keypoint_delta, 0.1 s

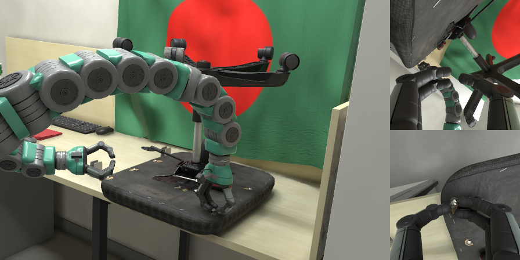R 93 520 1115, 0 100 0, -74 0 67, 6, tips 0 -15 130, 12 11 131, -12 6 130. L -223 439 1271, 98 -1 22, -16 -70 70, 11, tips 0 15 130, 12 -13 131, -12 -14 131. Camera 591, 2 25 97, 100 -7 0

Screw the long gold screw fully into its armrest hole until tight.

R502500496485500499513500502t500511494i500490495m500495496 L500500500501503497499497503t500500500i500500500m500500500
